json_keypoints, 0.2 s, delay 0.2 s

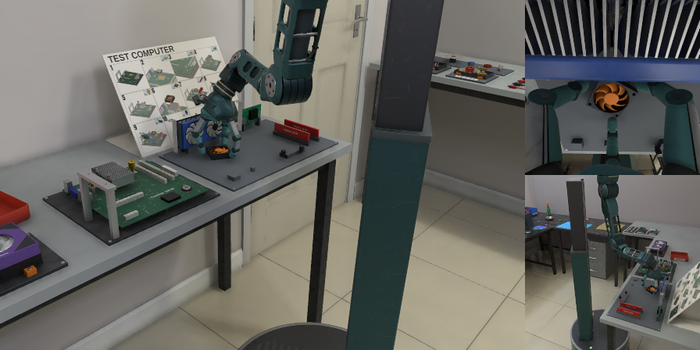R 351 -232 22, 0 0 -100, -84 -55 0, 82, tips 0 -49 153, 42 24 153, -43 25 153. Base. Camera -83 1042 579, 21 -88 -43, -97 -25 2
{"arm": {"points": [350.8, -231.7, 142.3, 393.4, -203.8, 22.4, 308.3, -259.3, 22.3], "thumb": [0.0, -49.1, 152.6], "index": [42.3, 24.4, 152.8], "middle": [-42.8, 24.7, 152.7]}, "base": [0.0, 0.0, 0.000]}

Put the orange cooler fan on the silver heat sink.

{"arm": {"points": [350.8, -231.8, 141.7, 385.9, -208.9, 21.8, 316.0, -254.4, 21.6], "thumb": [0.0, -38.1, 152.6], "index": [32.3, 18.4, 152.8], "middle": [-32.8, 18.7, 152.7]}}
